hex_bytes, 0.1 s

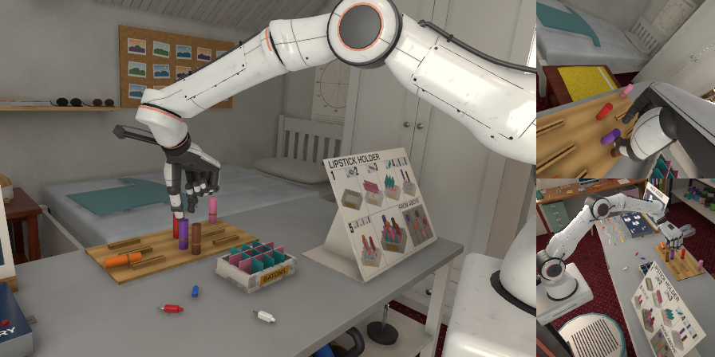R -185 319 908, 1 100 4, 29 -4 96, 19, tips 22 38 176, 21 95 178, 9 62 105, -14 57 94, -30 55 84. Base. Camera 432, 2 24 97, 100 -7 0

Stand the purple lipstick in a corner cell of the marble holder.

8007FE855800800800DBF800800800800800800800800800800800800800800800800800800
